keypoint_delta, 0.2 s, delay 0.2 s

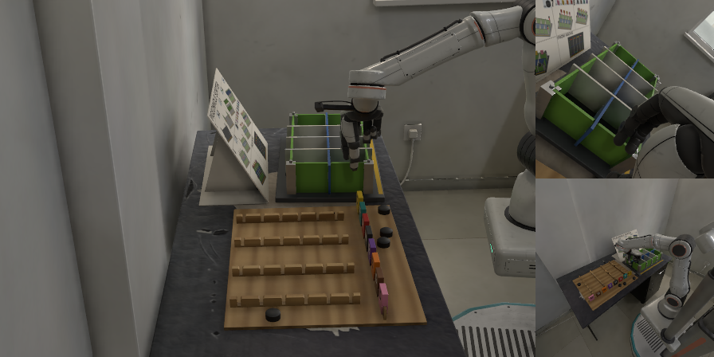R 199 798 1769, 3 100 5, 1 -5 100, 38, tips 21 37 176, 34 96 178, 9 96 178, -14 58 92, -30 56 83. Base. Camera 941, -1 43 90, 100 3 0

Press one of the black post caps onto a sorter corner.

R574522454494498492494502493t500501500i500500500m500500500r500499502l501499502 B500500500
